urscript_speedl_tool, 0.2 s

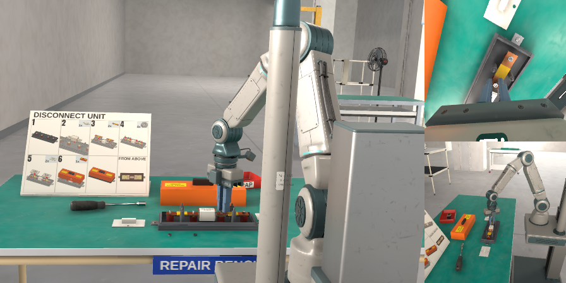R 49 438 1313, 0 100 0, 61 0 -79, 13. Base. Camera 1339, 1 18 98, 100 -4 0

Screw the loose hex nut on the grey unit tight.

speedl(in_tool([-0.002, -0.011, -0.001, -0.02, 0.00, -1.57]), a=5)
rq_move(225)
set_base([0.000, 0.000, 0.00])
